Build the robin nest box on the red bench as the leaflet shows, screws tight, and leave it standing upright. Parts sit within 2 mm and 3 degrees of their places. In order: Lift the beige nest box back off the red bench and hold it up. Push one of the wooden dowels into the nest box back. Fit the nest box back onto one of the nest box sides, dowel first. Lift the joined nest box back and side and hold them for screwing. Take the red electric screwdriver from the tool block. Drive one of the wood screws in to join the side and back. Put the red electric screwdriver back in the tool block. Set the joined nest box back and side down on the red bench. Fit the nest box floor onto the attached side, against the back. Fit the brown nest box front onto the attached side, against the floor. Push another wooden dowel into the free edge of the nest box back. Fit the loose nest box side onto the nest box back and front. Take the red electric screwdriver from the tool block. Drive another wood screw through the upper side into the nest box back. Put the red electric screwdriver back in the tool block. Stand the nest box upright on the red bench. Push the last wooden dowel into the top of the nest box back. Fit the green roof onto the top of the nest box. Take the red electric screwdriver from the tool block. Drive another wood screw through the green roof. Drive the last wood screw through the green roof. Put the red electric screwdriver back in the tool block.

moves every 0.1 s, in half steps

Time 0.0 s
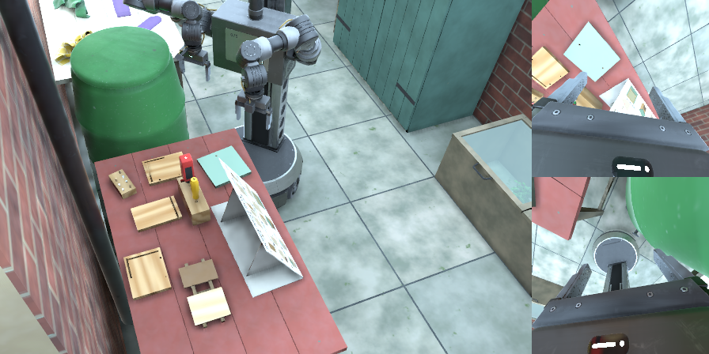C549 R431847687500600500408500539110e375771716 L494830599500600500592500460110e535763648

hold
R500498500 L500496500
R500490500e500490500 L500490500e500490500
R500480500e500480500 L500480500e502480499
R500470500e500470500 L501470502e502468499
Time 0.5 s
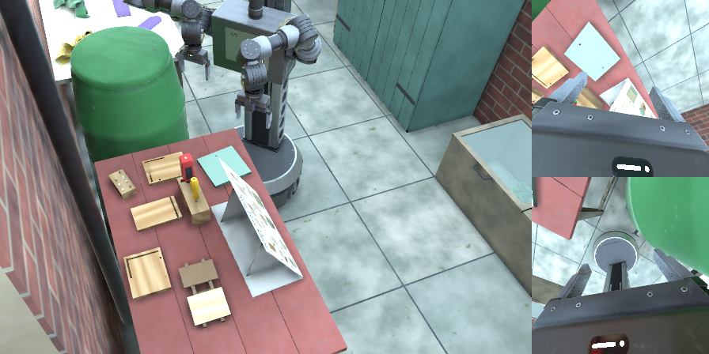C549 R431845687500600500408500539110e375769716 L494828599500600500592500460110e535761649

R501462502e500462500 L501462502e500462500
R501452502e501456502 L500452500e496456502
R500444500e502450504 L500444500e493452505
R500444500e502450504 L500444500e493452505
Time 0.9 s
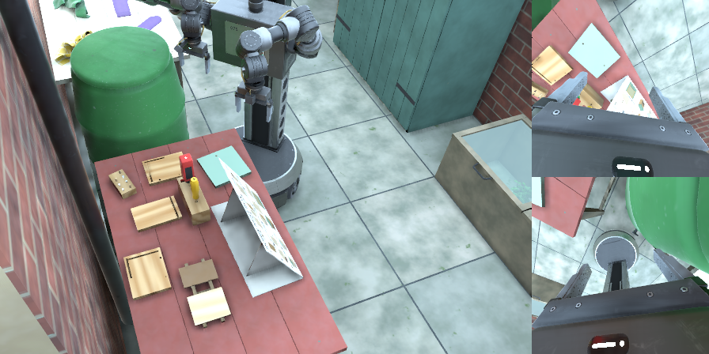C549 R431835687500600500408500539110e376761716 L494819599500600500592500460110e535753649

R500452500e501454502 L500452500e496454502
R500456500e500456500 L500456500e500456500
R500456500e500456500 L500456500e500456500
R500458500e500456500 L500458500e502456499
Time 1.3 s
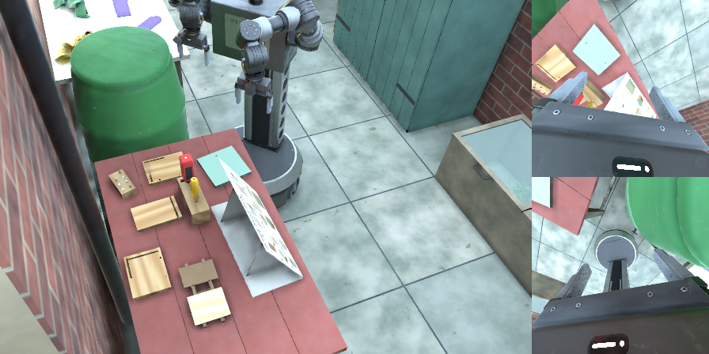C549 R431826687500600500408500539110e376751717 L494809599500600500592500460110e534743649

R501458502e500456500 L500458500e502456499
R501454502e500456500 L500454500e500456500
R500456500e500456500 L500456500e500456500
R500460500e499458498 L500458500e502458499
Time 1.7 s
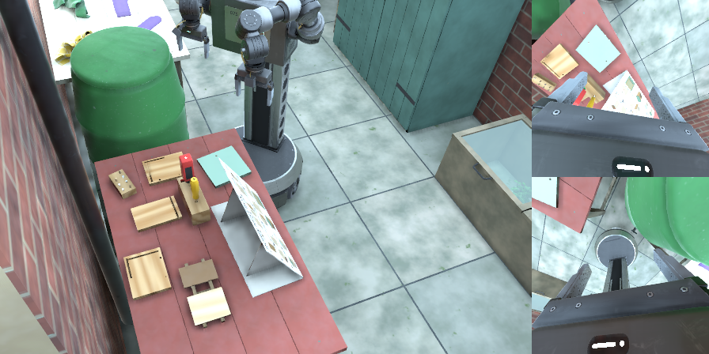C549 R431817687500600500408500539110e376742717 L494800599500600500592500460110e534734649

R500458500e500456500 L500458500e502456499
R500452500e500454500 L500454500e500454500
R500452500e500454500 L501452502e500454500
R501456502e499456498 L501456502e502456499
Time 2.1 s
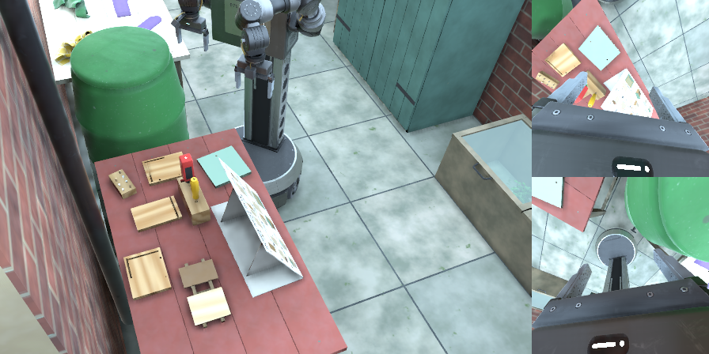C549 R431808687500600500408500539110e376733717 L494791599500600500592500460110e534725649

R500454500e500454500 L500454500e500454500
R500456500e500454500 L500456500e500454500
R500454500e500454500 L500454500e500454500
R500456500e500456500 L500456500e502456499
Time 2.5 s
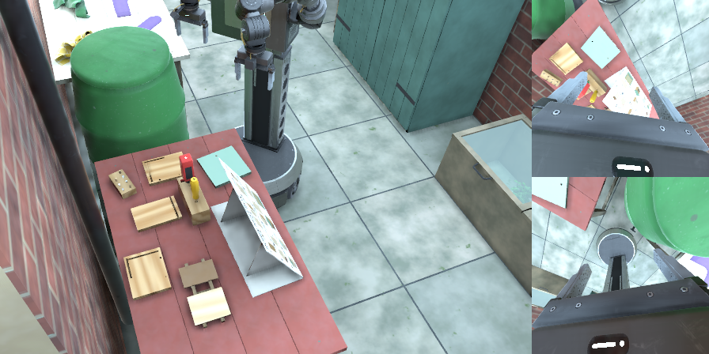C549 R431799687500600500408500539110e376724717 L494782599500600500592500460110e534716649

R500454500e500456500 L500454500e500456500
R500456500e500456500 L500456500e500456500
R500458500e500456500 L500456500e502456499
R500462500e498458496 L500460500e505458496
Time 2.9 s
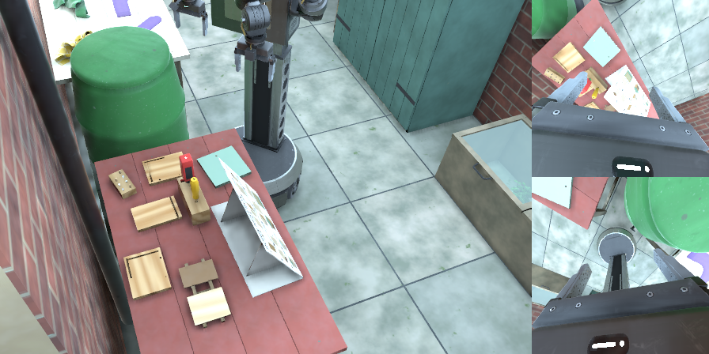C549 R431790687500600500408500539110e376715717 L494773599500600500592500460110e534707649

R501470502e498464494 L500470500e508462493
R501480502e498476496 L500480500e507474495
R500490500
hold
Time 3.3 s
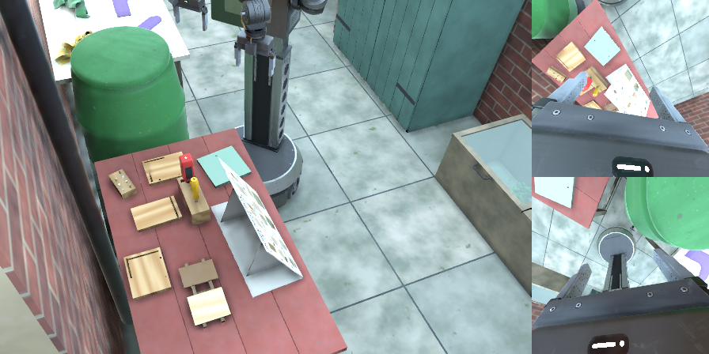C549 R431785687500600500408500539110e375710716 L494769599500600500592500460110e535701648

hold
hold
L501498502
hold
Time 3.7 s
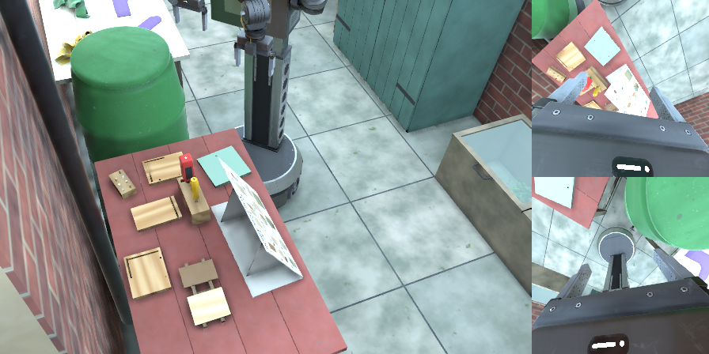C549 R431785687500600500408500539110e375710716 L494769599500600500592500460110e535702648

B500500501
B500500506
B500500513
R502498499 B500500521
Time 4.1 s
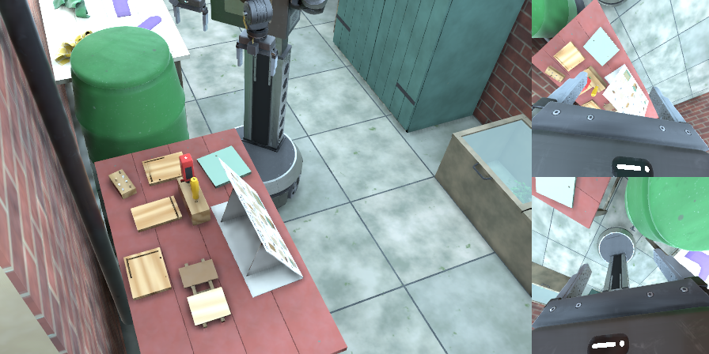C549 R432785686500600500407500538110e376710714 L497769599500600500593500462110e537701649

R504498499 L504500499 B500500529
L506500500 B500500537
B500500543
B500500550
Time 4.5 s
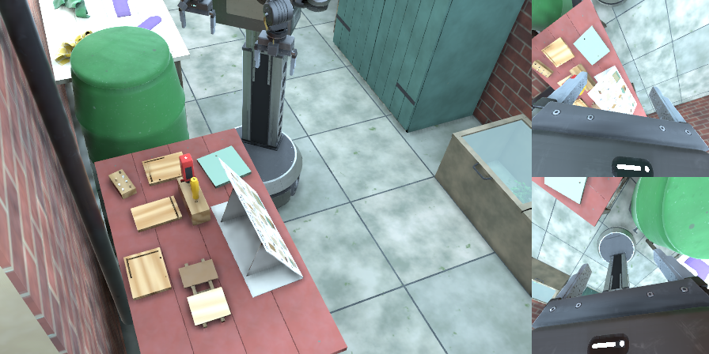C549 R440785679500600500404500528110e381710701 L514769599500600500596500472110e549701654

R502500499 B500500557
L502498500 B500500562
B500500567
L504500501 B500500570
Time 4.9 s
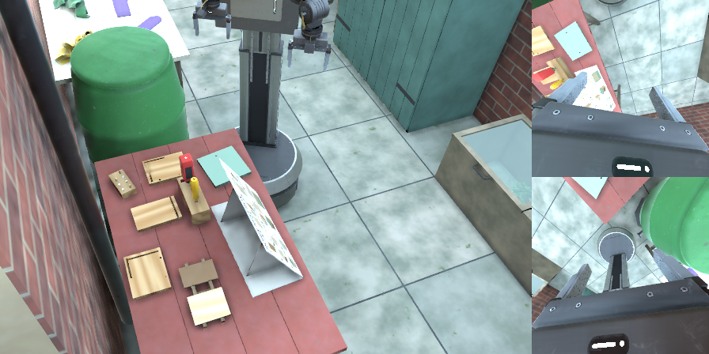C549 R455785670500600500400500509110e394710680 L543768605500600500600500490110e567701665

B500500574
B500500577
B500500581
B500500581
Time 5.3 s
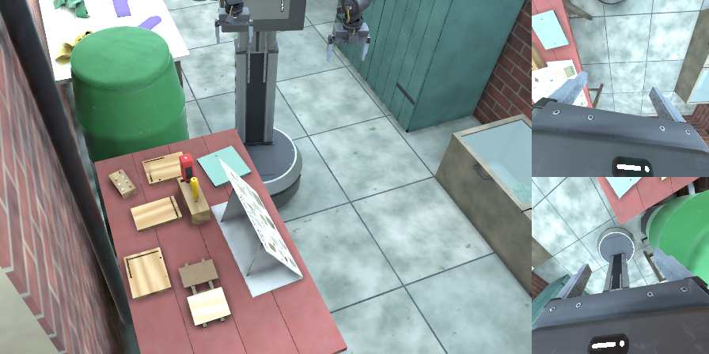C549 R477785662500600500401500486110e415710658 L578769620500600500599500514110e587701684

B500500582
B500500583
B500500581
B500500580
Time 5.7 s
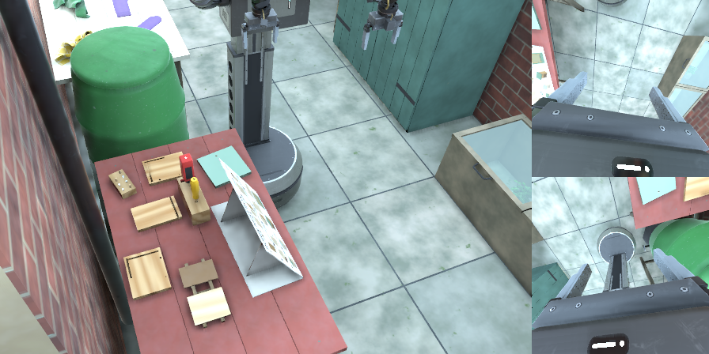C549 R501785660500600500408500462110e442710640 L609769644500600500592500538110e603701709

L499498502 B500500578
B500500576
B500500572
B500500568
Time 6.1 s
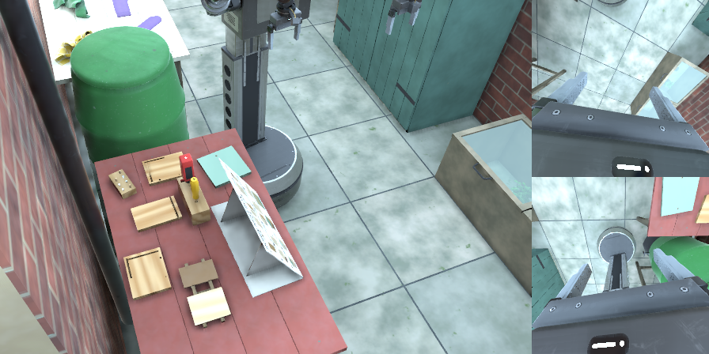C549 R524785663500600500419500441110e470710631 L632769673500600500581500558110e611701734

B500500564
B500500558
B500500552
L497500497 B500500545
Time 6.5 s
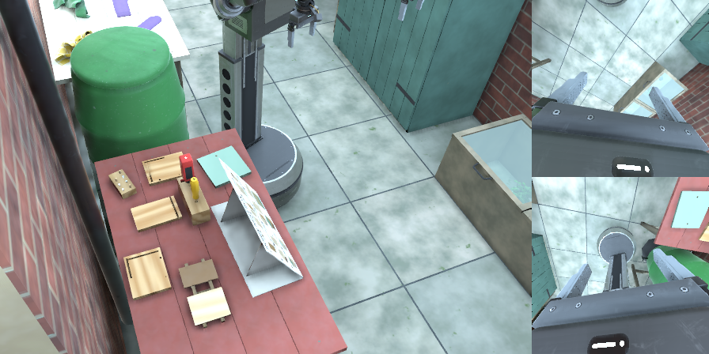C549 R540785670500600500431500428110e493710628 L645769698500600500569500572110e613701754

B500500538
B500500531
L499498498 B500500523
B500500516
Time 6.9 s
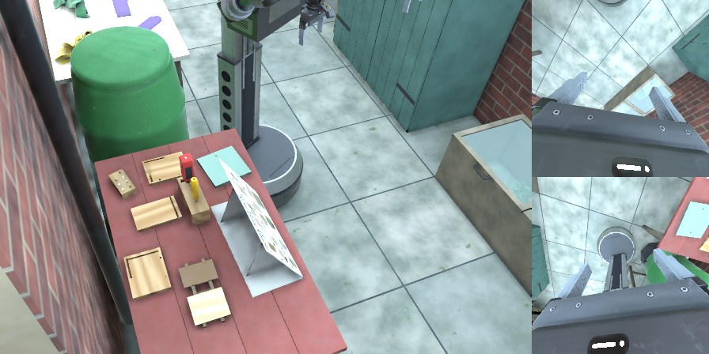C549 R548785674500600500438500421110e506710628 L650769713500600500562500579110e613701765

R496500498 L498498497 B500500508
B503500499
B510500489
B519500478
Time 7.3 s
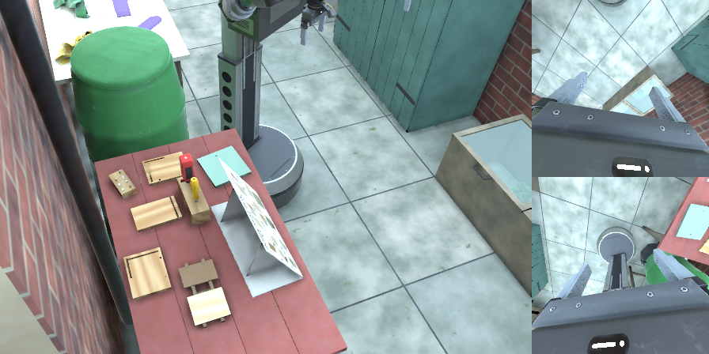C549 R549785674500600500438500421110e508710627 L651768712500600500562500579110e614701764

L504504492 B528499467
B537499458
B545498451
R500502494 L502502493 B551497443
